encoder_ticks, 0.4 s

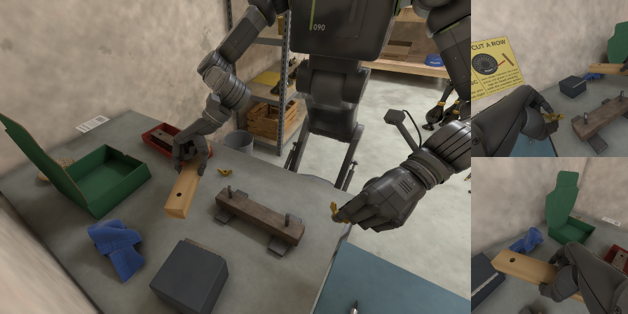R joints 52 21 -57 86 7 -92 120, 607 -145 950, 45 22 -87, 44 -90 0, 23, tips 15 19 124, 16 70 126, 6 44 63, -10 41 57, -22 41 52. L joints 23 39 -20 97 60 -45 13, 548 211 956, 21 -50 -84, -94 13 -31, 7, tips 16 -30 124, 16 -59 126, 7 -45 63, -10 -43 56, -22 -42 51. Torso joints 371. Base. Camera 876 224 1354, -59 -48 -65, -57 82 -8
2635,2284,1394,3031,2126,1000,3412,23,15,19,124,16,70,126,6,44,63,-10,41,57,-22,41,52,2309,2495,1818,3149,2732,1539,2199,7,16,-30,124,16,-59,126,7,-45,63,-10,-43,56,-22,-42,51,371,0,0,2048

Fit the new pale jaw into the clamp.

2636,2318,1374,3101,2192,1105,3296,8,17,41,119,18,49,120,6,45,63,-10,43,56,-21,41,51,2309,2494,1818,3149,2731,1540,2199,0,17,-44,120,18,-45,121,7,-45,63,-10,-43,56,-21,-42,51,371,0,0,2048
